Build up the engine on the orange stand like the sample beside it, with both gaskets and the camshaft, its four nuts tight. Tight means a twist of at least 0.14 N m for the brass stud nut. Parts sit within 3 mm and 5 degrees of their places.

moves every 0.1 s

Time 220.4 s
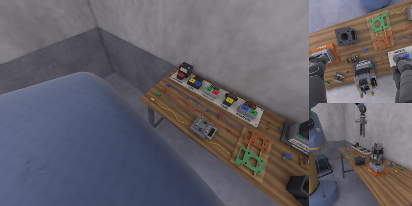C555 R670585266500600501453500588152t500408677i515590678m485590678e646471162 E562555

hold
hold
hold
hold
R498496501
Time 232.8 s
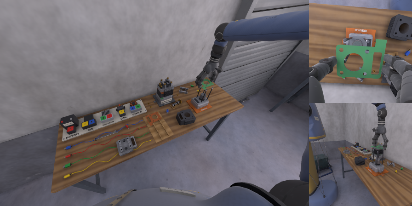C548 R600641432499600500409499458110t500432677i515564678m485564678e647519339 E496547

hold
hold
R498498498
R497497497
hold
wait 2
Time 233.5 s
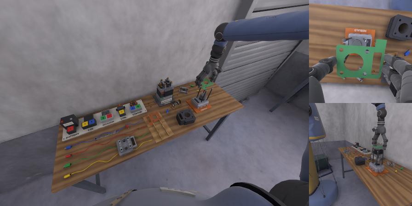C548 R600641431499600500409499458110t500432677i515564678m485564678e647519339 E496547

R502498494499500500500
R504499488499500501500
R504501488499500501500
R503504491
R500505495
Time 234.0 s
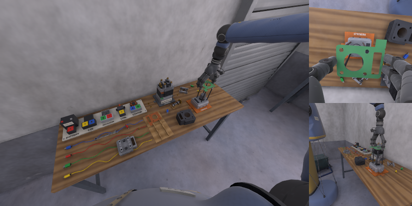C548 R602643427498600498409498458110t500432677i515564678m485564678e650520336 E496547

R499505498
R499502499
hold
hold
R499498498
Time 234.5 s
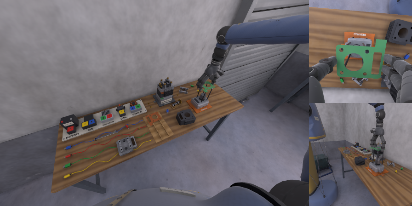C548 R602644427498600498409498458110t500432677i515564678m485564678e651521336 E496547

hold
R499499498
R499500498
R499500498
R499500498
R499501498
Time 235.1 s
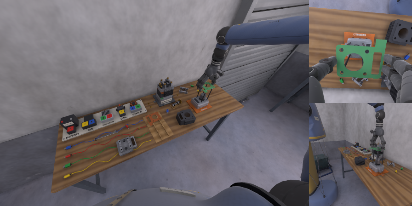C548 R602645426498600498409498458110t500432677i515564678m485564678e651521336 E496547

R499502499
R499502499
R498503499
R498503499
hold
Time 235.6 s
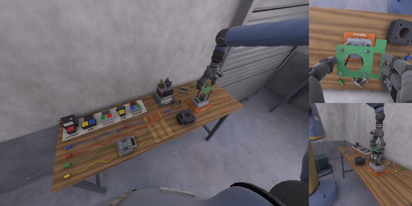C548 R602647426498600498409498458110t500432677i515564678m485564678e651523337 E496547

hold
R499498498
hold
hold
hold
hold
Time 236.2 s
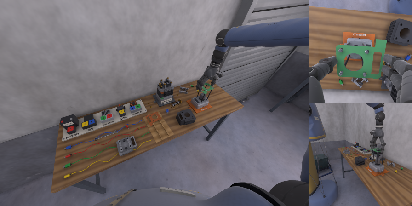C548 R602647426498600498409498458110t500432677i515564678m485564678e651523337 E496547

R500504499
R500512499499500501500
R499520499
R499524499501500500500e501524505
R499525499e502525504
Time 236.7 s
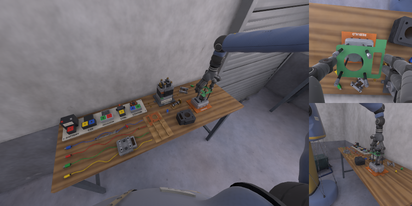C548 R602657426498600498409497458110t500432677i515564678m485564678e651528338 E496547

R500526498
R499525498
R498526498
R498525498
R499524498
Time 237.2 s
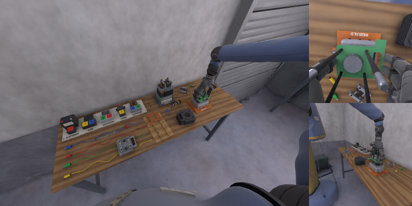C548 R602673426498600498409497458110t500432677i515564678m485564678e650538340 E496547

R500521499
R500516498
R499510498
R499507498
Re497502503
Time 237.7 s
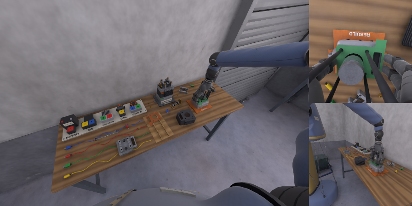C548 R602680426498600498409497458110t500432677i515564678m485564678e649543342 E496547

hold
hold
R499499499
Rt500505500i500497500m500496500
R499498499t500502500i500499500m500499500
R499497499t500499500i500501500m500501500
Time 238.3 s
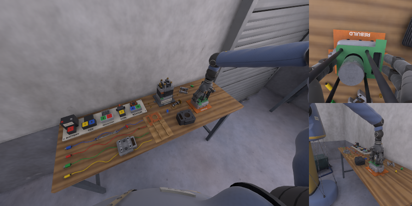C548 R602681426498600498409497458111t500431677i515565678m485564678e649543342 E496547

Rt500498500i500502500m500502500
R499496499t500497500i500503500m500503500
Rt500496500i500505500m500504500
R499496499t500489500i500512500m500512500
R499490499t500487500i500515500m500516500
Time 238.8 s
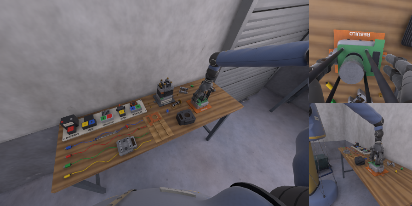C548 R602680426498600498409497458128t500423677i515574678m485573678e649542342 E496547

R499482499m500513500
R499471499
R499460499
R499450498500501500500e502477494
R497445497500503500500t500501500e501475494
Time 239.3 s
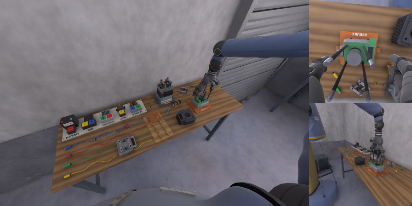C548 R602662426497600499409497459145t500415677i515582678m485583678e652533338 E496547

R494446495500504499500e501477494
R491451492499504499500e501480494
R489460489499503499500e500485496
R486469485499502499500e500487496
R481479480500503499500
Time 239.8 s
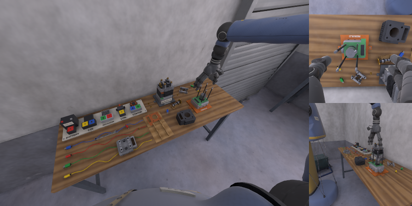C548 R596637420499600500406499465144t500416677i515582678m485583678e654522333 E496547

R477489476500503500500
R474500473499503500500
R472511471499503500500
R469523468500503499500
R468531466500504499500e498516507
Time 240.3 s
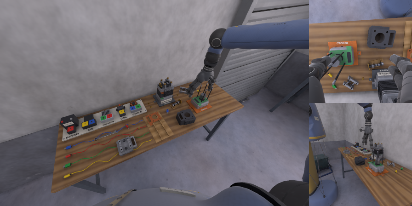C548 R583642407500600500405500470144t500416677i515582678m485583678e655524333 E496547

R469537467e496517509
R470541467e495519510
R472543469
R475543472500501501500
R480539477
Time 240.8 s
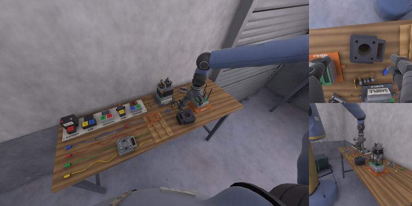C548 R567667389500600500404500473144t500416677i515582678m485583678e652534339 E496547

R484534482e493520509
R490524489
R495515495
R498507497
hold
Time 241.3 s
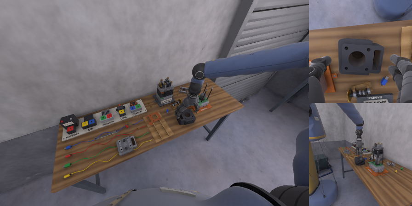C548 R563677385500600500404500473144t500416677i515582678m485583678e649541342 E496547

hold
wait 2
R499499500
hold
R499498500
hold
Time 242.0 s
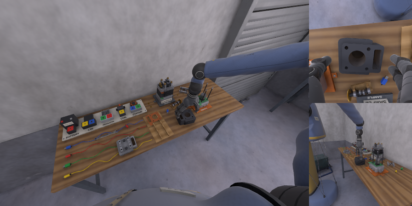C548 R563677385500600500404499473144t500416677i515582678m485583678e649541342 E496547

hold
hold
R500500499
R500502499
R499504498
R499505498500499499500
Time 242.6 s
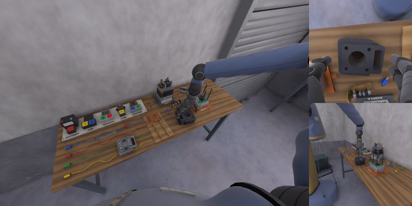C548 R563679385500600500404500473144t500416677i515582678m485583678e649542343 E496547

R499505498
R499504499
R499504499
R499504499
R499504499
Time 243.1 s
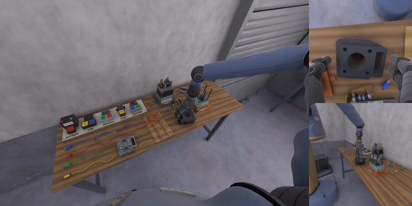C548 R563682385500600500404500473144t500416677i515582678m485583678e648544344 E496547

R499504499
R500504499
R500504499
R499504499
R499504498
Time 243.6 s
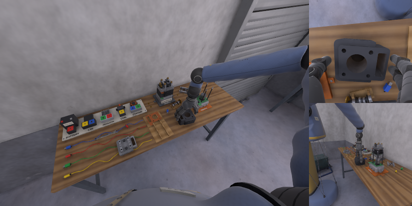C548 R563685385500600500404500473144t500416677i515582678m485583678e647546344 E496547

R499504499
R499504499
R499503499e499502501
R499501499e499499501
Re500502500
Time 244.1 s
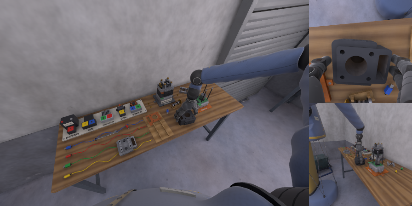C548 R563688385500600500404500472144t500416677i515582678m485583678e647547345 E496547

hold
hold
Rt500505500i500495500m500495500
hold
Ri500495500m500495500
Rt500502500i500495500m500495500
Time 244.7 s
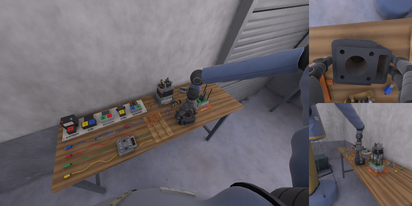C548 R563688385500600500404500473134t500421677i515577678m485578678e647547345 E496547

Rt500502500i500495500m500495500
Ri500495500m500495500
Rt500503500i500495500m500495500
Rt500503500i500495500m500495500
Rt500503500i500500501m500495500
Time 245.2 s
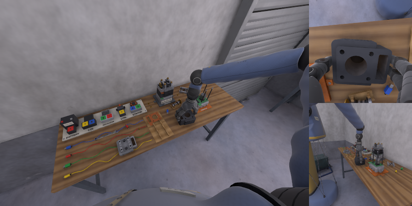C548 R563688385500600500404500473125t500425677i515572678m485572678e647547345 E496547

Rt500503499i500501500m500500501
Rt500506501i500493501m500494501
Rt500519502i500482501m500483502
Rt500530502i500473501m500473501
Rt500532501i500473501m500472501
R500497499t500533500i500472500m500472500
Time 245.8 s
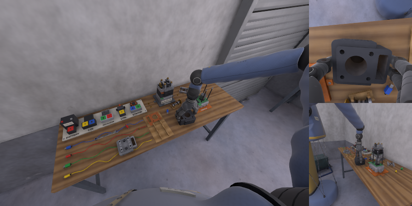C548 R563688385501600500404500473120t500428677i515570678m485570678e647547345 E496547

R500491499
R500481499
R499466501e506481494
R500454503500499500500
R503441506500498500500
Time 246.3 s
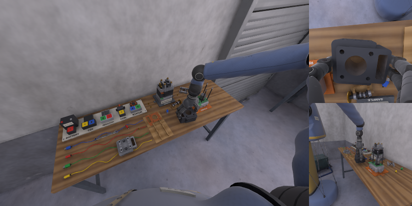C548 R564678385500600500404500472120t500427677i515570678m485569678e649541342 E496547

R507437511500497500500e509472487
R511439518500497499500e506471489
R515443522500497499500e503475491
R518445528500497499500e503475491
R522447532500498499500e500475493
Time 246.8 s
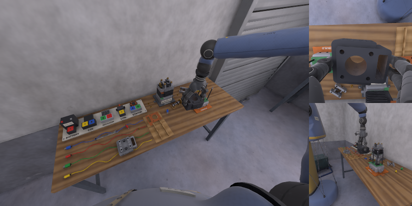C548 R571648396500600499406499466120t500427677i515570678m485569678e653526335 E496547

R525450535501498499500e498478495
R526454537501497499500e496482498
R528460540501497499500e492484502
R529465541501497499500e490487505
R530470542501498499500e488491508
